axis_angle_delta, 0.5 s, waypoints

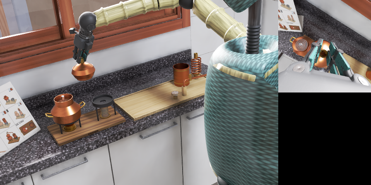R 928 41 1301, 52 -4 -85, -7 -100 0, 23. Base. Camera -417 1027 1896, 62 -64 -45, -74 -66 -9

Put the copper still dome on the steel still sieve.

position: 2.4 11.0 -1.2; rotation: 0.33 -0.91 0.27 0.4; gripper: 1.4
base: 0.0 0.0 0.0
